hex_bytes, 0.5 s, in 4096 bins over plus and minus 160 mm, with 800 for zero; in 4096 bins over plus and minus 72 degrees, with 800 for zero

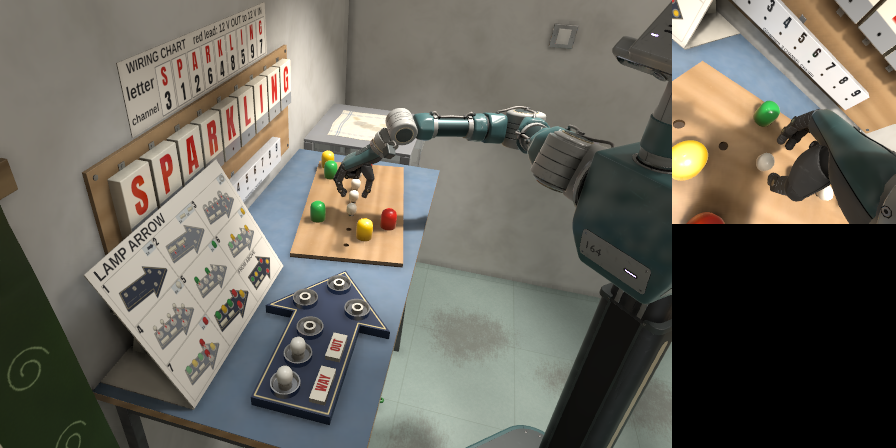R 69 671 1173, -1 100 0, -98 -1 18, 41, tips 14 19 124, 23 75 125, 6 75 125, -10 40 66, -22 39 60. Base. Camera 758, 2 55 83, 100 -3 0

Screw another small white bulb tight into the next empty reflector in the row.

819815A0E800800800CA980689D80080176B8028007637FF800800800800800800800800800
